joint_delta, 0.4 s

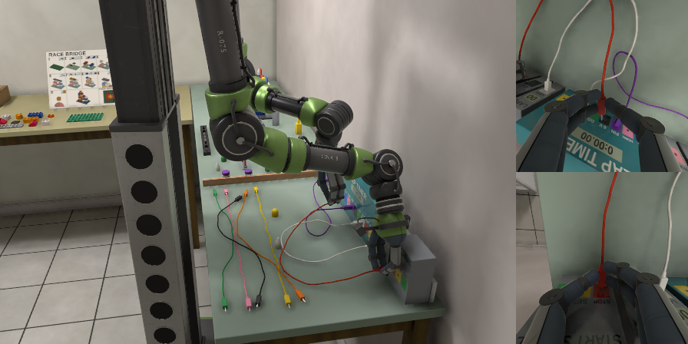R joints -11 -1 77 -38 -76 -87, 442 -210 837, -4 4 -100, -31 95 5, 5, tips 0 -12 145, 12 10 147, -12 10 146. L joints -39 -6 93 -13 -107 -27, 351 19 891, 16 -23 -96, -39 88 -28, 5, tips 0 12 145, 12 -10 147, -12 -11 146. Torso joints 816. Base. Camera 169 -1070 1508, -2 90 -44, 100 1 -2

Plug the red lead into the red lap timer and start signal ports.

R501528474500501499495t500514494i500487495m500488495 L501501499500500499495t500493497i500507497m500506498 B500500500
